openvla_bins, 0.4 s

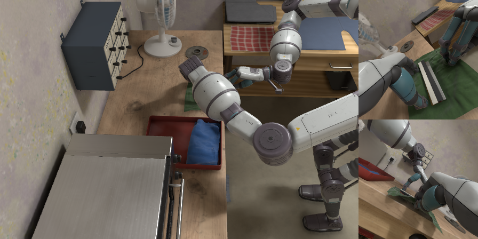R 222 -146 1471, -69 47 55, -72 -48 -50, 0, tips 20 51 154, 32 63 155, 6 62 154. L 88 -133 1487, 5 68 73, -5 74 -68, 91, tips 21 -2 153, 30 -114 155, 6 -114 155. Base. Camera 1855, -4 -67 -74

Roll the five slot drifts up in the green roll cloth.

128 128 128 128 128 128 0 128 128 128 128 128 128 128 128 128 133 128 128 128 128 128 159 128 115 128 128 136 128 128 133 128 128 128 128
